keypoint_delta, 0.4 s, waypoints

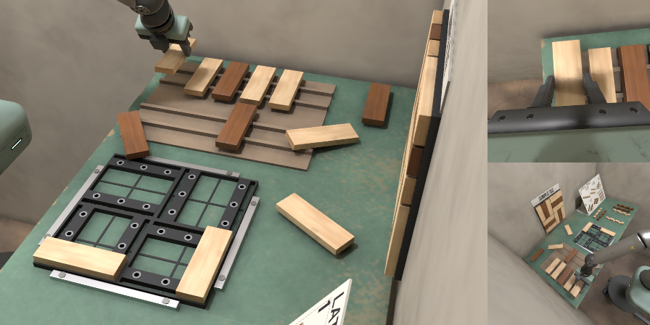R -160 681 1236, 16 83 53, 96 0 -30, 45. Camera 765, 0 64 77, 100 1 0

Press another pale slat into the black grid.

R500500455510501496491501502
